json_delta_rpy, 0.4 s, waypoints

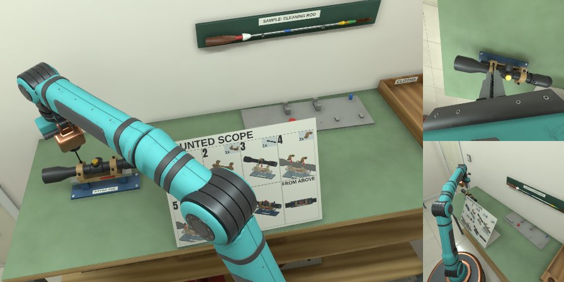R 627 551 1033, 0 0 -100, 45 -89 0, 4. Base. Camera -147 204 1757, 70 -6 -72, -15 -99 -7

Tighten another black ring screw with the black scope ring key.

{"arm": {"position": {"x": -0.5, "y": 0.2, "z": -3.5}, "grip": 0.04}, "base": {"forward": 0.0, "left": -0.2, "turn_left": 0.0}}
